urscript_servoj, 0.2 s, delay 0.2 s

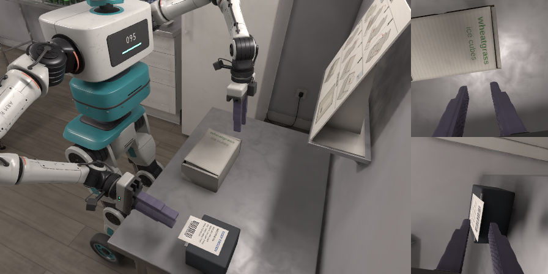R joints 62 75 -120 124 -52 -65 37, 477 -327 85, 98 2 -21, -21 -1 -98, 30. L joints 118 8 -125 79 121 -66 56, 531 41 182, 10 -1 -99, 2 100 0, 36. Torso joints 392. Base. Camera 713 -696 741, -29 71 -64, 91 42 5
servoj([1.0747, 1.3059, -2.0992, 2.1602, -0.9018, -1.1352, 0.6542]) # right
rq_move(195) # right
servoj([2.0680, 0.1358, -2.1850, 1.3705, 2.1141, -1.1505, 0.9718]) # left
rq_move(184) # left
set_torso([0.392])
set_base([0.000, 0.000, 0.0000])

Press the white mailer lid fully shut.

servoj([1.0743, 1.3054, -2.0992, 2.1594, -0.9025, -1.1354, 0.6554]) # right
servoj([2.0819, 0.1098, -2.1831, 1.4968, 2.0793, -1.0864, 1.1103]) # left
